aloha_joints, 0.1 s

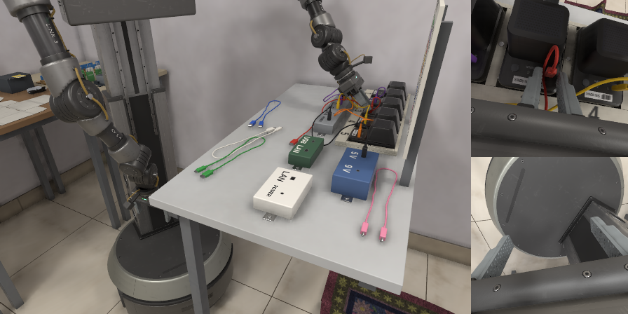R joints 21 -3 -123 38 -27 -16 8, 130 -71 506, -20 6 -98, -76 -64 11, 110. L joints 5 77 -54 91 0 -31 -75, 422 659 846, 58 33 -75, 50 -87 0, 21. Torso joints 857. Base. Camera 1084 -253 1239, -76 43 -48, 51 86 -4
[0.085, 1.344, -0.937, 1.592, 0.001, -0.544, -1.309, 0.19, 0.371, -0.056, -2.153, 0.665, -0.476, -0.279, 0.144, 1.00, 0.857, 0.000, 0.000, 0.000]

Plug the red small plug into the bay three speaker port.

[0.068, 1.403, -0.934, 1.670, -0.011, -0.566, -1.265, 0.19, 0.371, -0.056, -2.153, 0.664, -0.475, -0.278, 0.144, 1.00, 0.857, 0.000, 0.000, 0.000]
